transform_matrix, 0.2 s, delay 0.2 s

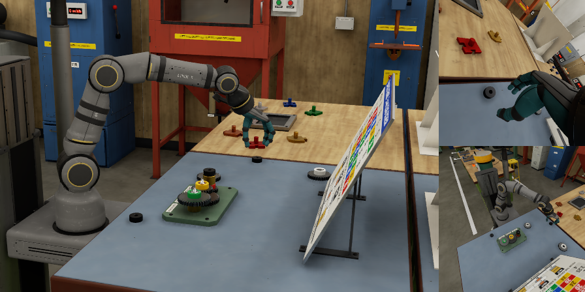R 482 260 67, 0 -1 -100, 77 64 -1, 44, tips 13 11 104, 20 68 105, 5 67 105. Base. Camera 818 -1370 558, -25 92 -29, 96 27 1
matrix: -0.636 0.771 -0.004 0.482 0.772 0.636 -0.005 0.260 -0.001 -0.007 -1.000 0.067; gripper: 0.044; thumb: 0.013 0.011 0.104; index: 0.020 0.068 0.105; middle: 0.005 0.067 0.105
base: 0.000 0.000 0.000

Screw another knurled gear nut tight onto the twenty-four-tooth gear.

matrix: -0.643 0.766 0.000 0.485 0.766 0.643 0.001 0.271 0.001 0.001 -1.000 0.050; middle: 0.005 0.068 0.105
